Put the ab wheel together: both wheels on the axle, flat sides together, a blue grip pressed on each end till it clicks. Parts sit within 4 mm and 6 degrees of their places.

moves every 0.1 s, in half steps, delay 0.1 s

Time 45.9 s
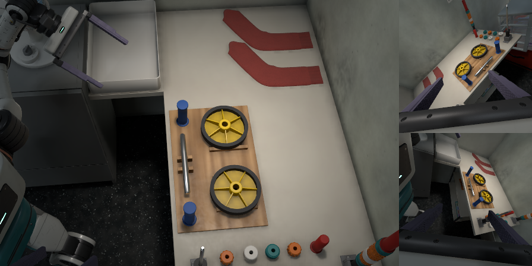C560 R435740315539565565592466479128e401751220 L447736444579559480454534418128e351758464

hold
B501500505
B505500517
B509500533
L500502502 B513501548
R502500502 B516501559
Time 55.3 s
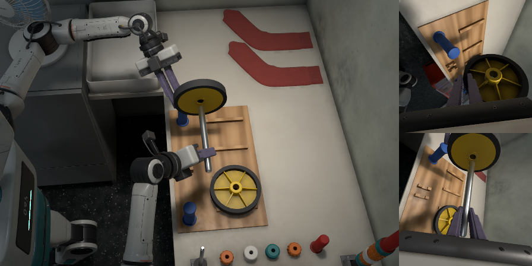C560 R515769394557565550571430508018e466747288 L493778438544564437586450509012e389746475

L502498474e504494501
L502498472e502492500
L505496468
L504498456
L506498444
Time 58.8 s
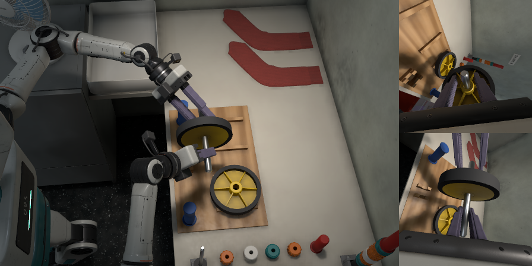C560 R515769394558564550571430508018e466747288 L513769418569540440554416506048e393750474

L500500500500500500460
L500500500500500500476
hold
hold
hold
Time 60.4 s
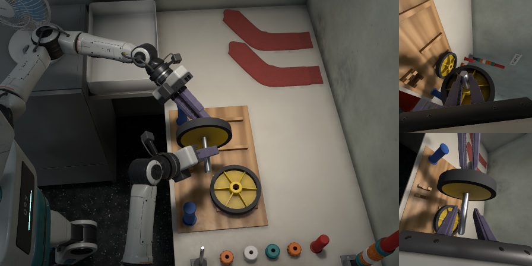C560 R513768393557564551571430508044e467747287 L513770417569541440554416505018e393750474

R464474430500502500500 L500494500
R469488417502506502500 L499492504498502500500
R485508421506516508492 L500490508498504500500
R504526437513530513500 L501486513498508500500
R517538459519542517500 L504480517498510500500
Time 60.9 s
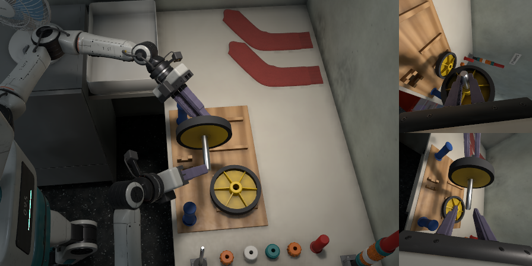C560 R506763375559564549573431502044e467747271 L513769418568541439554416504018e394750474

R526544475520550519500 L503474523498512500500
R533548483522556519500 L503472525498512500500e520494494
R534548485524556520500 L504472528498514500500e526490492
R534550487524556520500 L503476523498514500500
R535548491524556520500 L502480519498510500500
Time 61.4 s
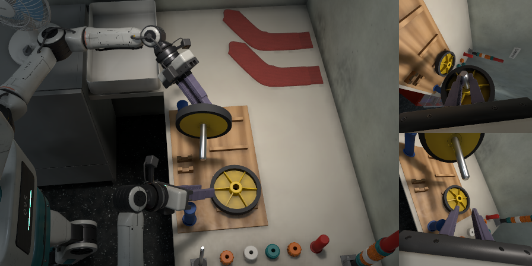C560 R512774367567566535574447459036e466756274 L514763424561541432555416499018e400749472

R533548497524556520500 L503482515498506500500
R533548499524556520500e497510542 L502486509498504500500
R533548501525554518500e499492539 L501492504498502500500
R533546501525554518500e499488541
R531546501525554518500
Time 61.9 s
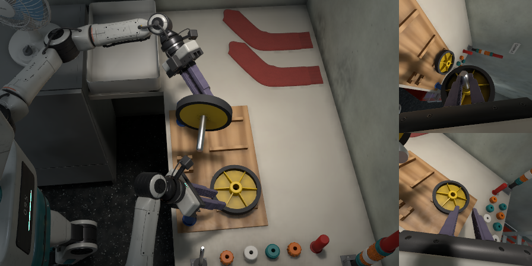C560 R523789366566574513544477413036e465759286 L514759428555541427554416494018e404748470

R529546500523552517500
R522538501519542515500e495494540
R516524502514530509500e497488522
R508512500509516506500e499492512 L498496500
R502506500503506503500
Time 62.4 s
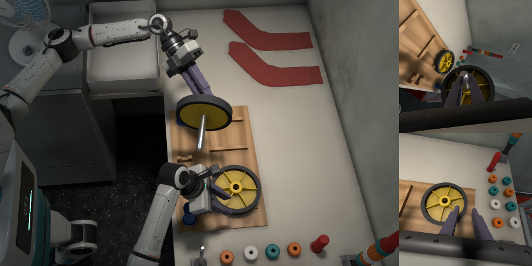C560 R530800366557582501504499400036e464758297 L515759428555541427554416494018e404748470

hold
R500500500
hold
R504508499
R515522499
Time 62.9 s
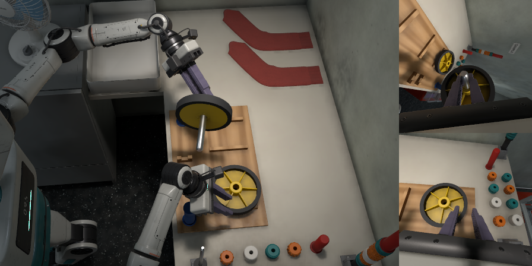C560 R530801366556583501501500400036e463758298 L514759428555541427554416494018e404748470

R524536501
R533548501 L500498500496502499500
R531544501
R520530500 L500498500498500500500
R510516500500500498464 L498496500
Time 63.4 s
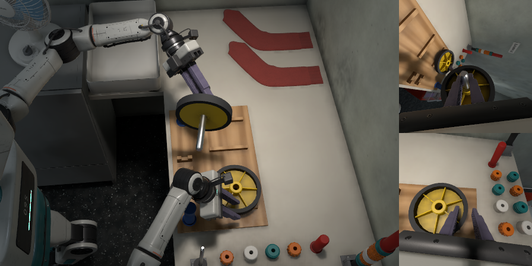C560 R537811367556583501501500400036e462761301 L514759428554540426554416495018e405748470

R504508501
R502502500
hold
hold
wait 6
R500488500
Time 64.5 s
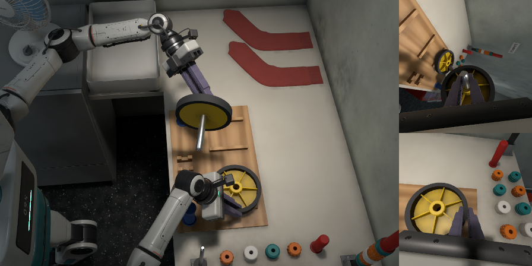C560 R539813367556583501501500400013e462761302 L514759428555540427554416494018e404748470

R498474498502500500500
R495454495505502503500
R492436490511508507500
R486416478518514512500
R478406468525520516500
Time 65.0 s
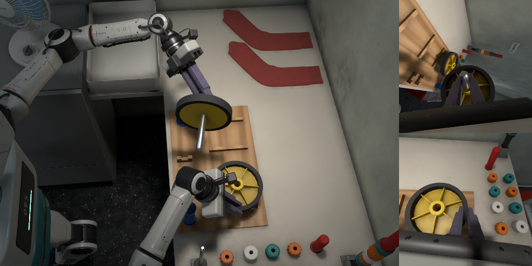C560 R538804365554584502499503400013e463757300 L514759428555540427554416494018e404748470

R475398464531524519500
R473398465532526524500
R468404470534528524500
R462410479537530525500
R456418486539532527500
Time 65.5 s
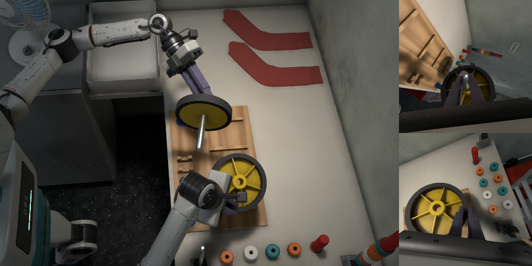C560 R530776356537591518471530409013e466748289 L514759428555540427554416494018e404748470

R452424493540532530500e502498484
R450434503542532530500e502502480
R449444509542534530500
R447456519542534530500
R444470528540532530500
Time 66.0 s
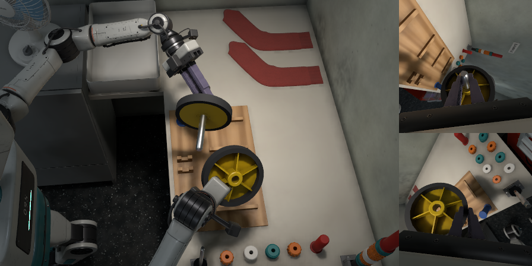C560 R517757356522587544436547439013e467747283 L514759428555540427554416494018e404748470

R445480537541532528500
R443488543543532528500
R439502552542532530500
R437516562540532530500
R438530568539530527500
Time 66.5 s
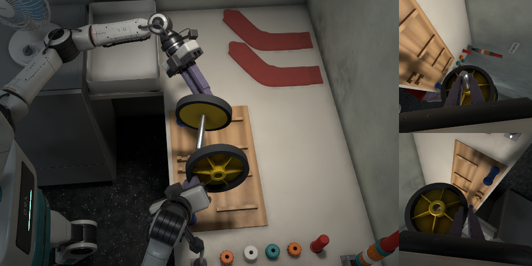C560 R501755368518570569410541482013e464764281 L514759428555540427554416494018e404748470

R441536569536526524500e455598527
R453528553529520519500
R470516534518512512500
R484508515509506506500
R495502505
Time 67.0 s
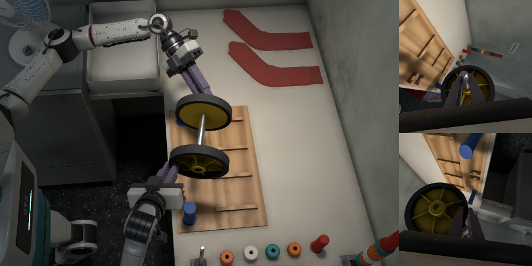C560 R489762382521555581403524509013e454785287 L514759428555540427554416494018e404748470

hold
hold
R499498506499500496500
R499498514
R499496522
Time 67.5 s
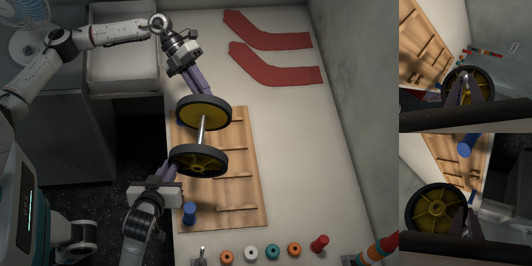C560 R489763383522555581404525510013e454786288 L514759428555540427554416494018e404748470

R500496527
R502498529
R503498531
R505496542
R504496554
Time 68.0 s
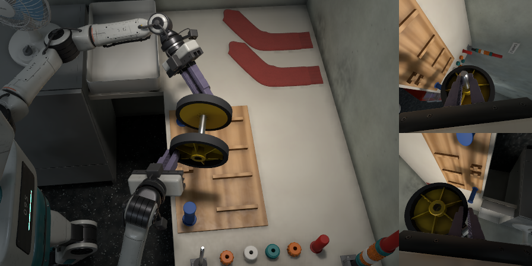C560 R489762390522555581404525509013e455784293 L514759428555540427554416494018e404748470

R506498565500500498500
R507498571
R505498567
R506498557
R504496538
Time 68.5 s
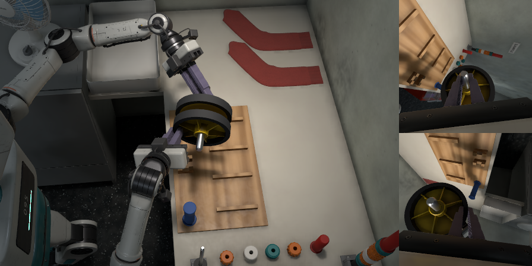C560 R491762408522555581403525509013e455778304 L514759428555540427554416494018e404748470

R501498521500500500523
R500498510
R501498504
hold
hold
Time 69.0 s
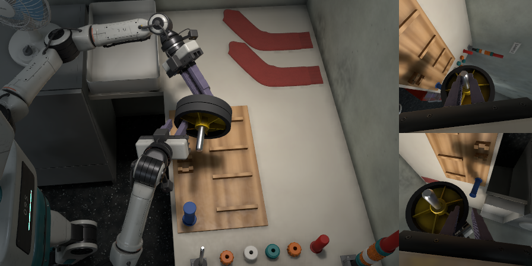C560 R492762414521555581403524509036e454775309 L514760429555541427554416494018e404748470

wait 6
R498500500
hold
R498500500
hold
hold
R495492487
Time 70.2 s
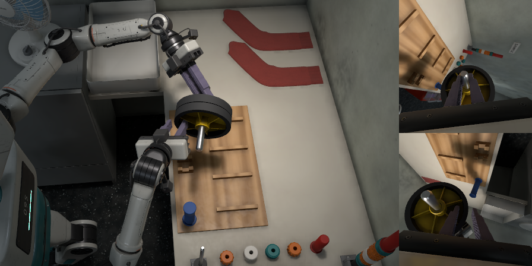C560 R492762414522555581403524509036e454775308 L514759428555541427554416494018e404748470

R491484469
R484480443
R479480421
R477490411495496495500
R477502411490490490522
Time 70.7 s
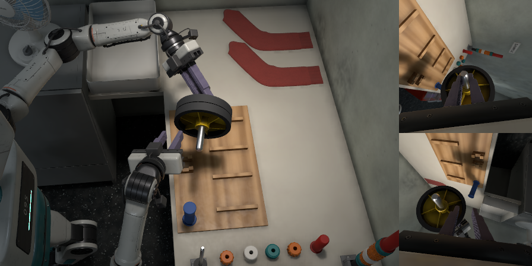C560 R488758400522555580404525509036e455778302 L514759428555541427554416494018e404748470

R484514425480480479500
R492524443472470469500
R498526454467466464500
R499528457463464463500
R501530457464464461500
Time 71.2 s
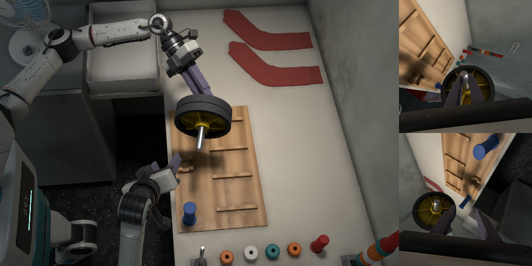C560 R485763383520567571415548479058e459776288 L514759428555541427554416494018e404748470

R503528460466464462500
R504528462466464462500
R506528464464464461500
R507526469464464461500
R509524471466464462500
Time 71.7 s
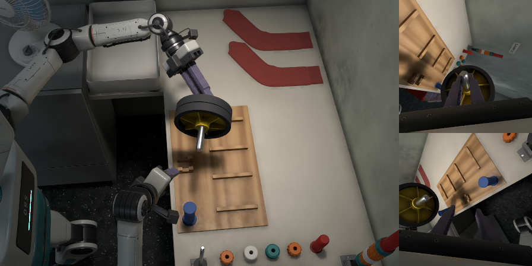C560 R487772372526580554451559436058e463768281 L514759428555541427554416494018e404748470

R509524471466464460500
R510524474464464459500
R510524474464466461500
R510524476466466462500
R510522474466464462500
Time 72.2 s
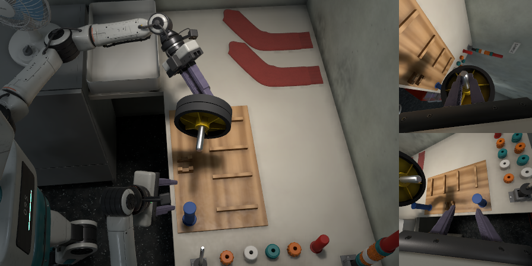C560 R489779365542583537498542409058e465762276 L514759429555541427554416494018e404748470

R510520476466464462500
R511518478467466464500
R509518479469468466500
R506512483477476474500
R505508489486486482500
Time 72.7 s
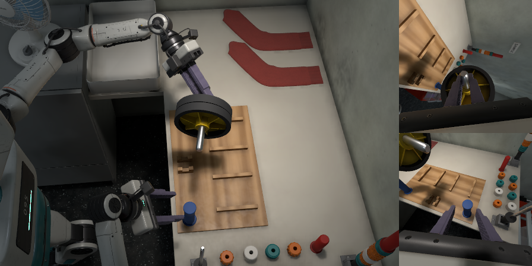C560 R492784359559575529537506407058e465758270 L514759428555541427554416494018e404748470

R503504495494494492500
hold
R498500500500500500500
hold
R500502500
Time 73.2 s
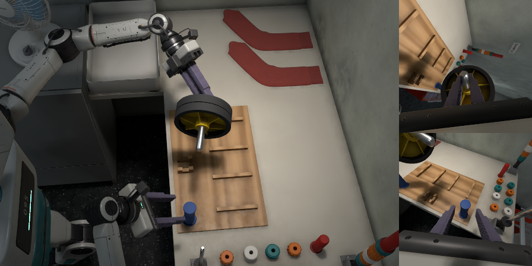C560 R493785358562573528541500409058e465757268 L514759428555541427554416494018e404748470

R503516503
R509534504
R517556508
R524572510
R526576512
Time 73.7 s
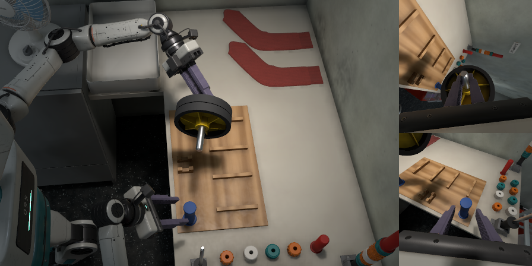C560 R496795359562573528541500409058e464761268 L514759428555541427554416494018e404748470

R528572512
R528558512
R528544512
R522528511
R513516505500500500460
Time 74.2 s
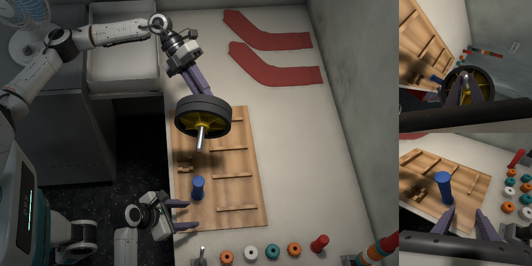C560 R504811363562573528541500409058e462769269 L514759428555541427554416494018e404748470

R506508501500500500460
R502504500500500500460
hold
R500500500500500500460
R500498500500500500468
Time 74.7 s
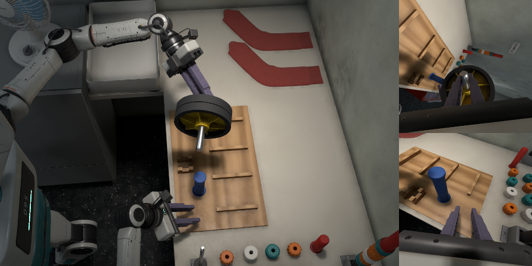C560 R505813363562573528541500409021e462770270 L514759428555541427554416494018e404748470

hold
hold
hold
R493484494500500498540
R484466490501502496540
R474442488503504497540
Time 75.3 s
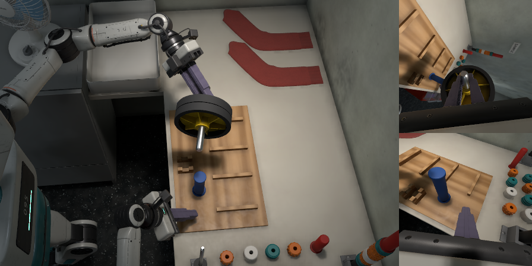C560 R505811363562573528541500409000e462770269 L514759428555541427554416494018e404748470

R467422491503506495540
R465410509502508492540
R466412533502508492537e519446560
R474426562504508493500e519422578
R485444577502508492500e513406587
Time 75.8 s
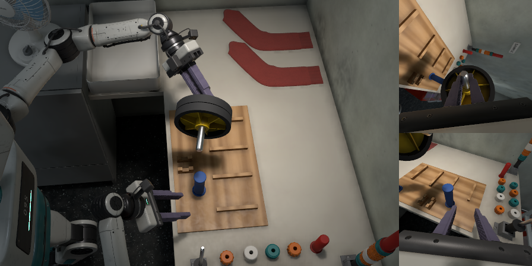C560 R496791365568569526536500407058e465761275 L514759428555541427554416494018e404748470

R500468574502506492500e503426579
R513492562503504495500e494468562
R518506539502502498500
R516512518
hold
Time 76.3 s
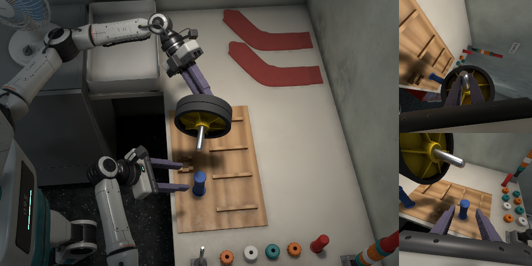C560 R497784382573564523530500405058e466746293 L514759428555541427554416494018e404747470

R502502500
hold
hold
R506516501
R513536505
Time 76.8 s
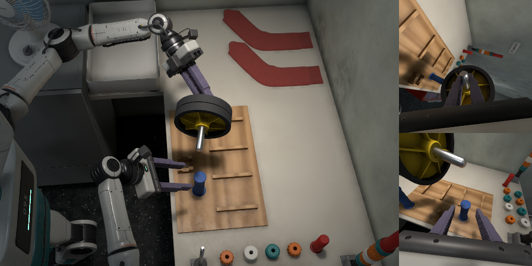C560 R498785383573564524531500405058e466747293 L514759428555541427554416494018e404747470

R523556507
R526570510
R529576509
R531570509
R534556512
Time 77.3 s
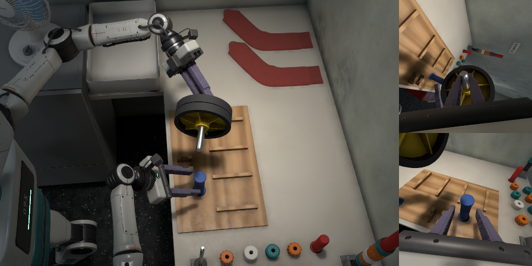C560 R505803385573565523530500405058e465755294 L514759428555541427554416494018e404747470

R534542512
R525526508
R516514504500500500460
R508506502500500500460
R503502503500500498460
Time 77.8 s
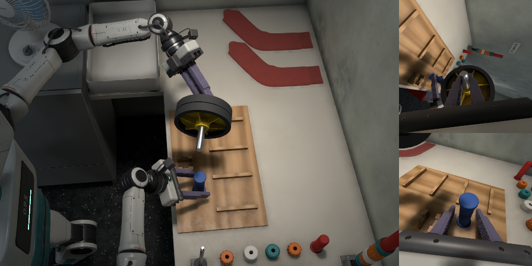C560 R513812387573565523530500405058e463760297 L514759428555541427554416494018e404747470

hold
R498500500500500500461
hold
hold
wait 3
R500488498
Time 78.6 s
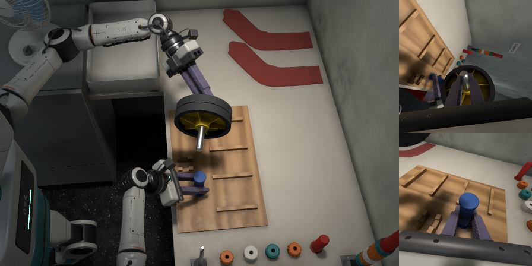C560 R513812388573564523531500405031e463760297 L514759428555541427554416494018e404747470

R499476496503502503500
R495458485513508507500
R492444474524514512500
R486436462535522518500
R485432456544528522500e510494439
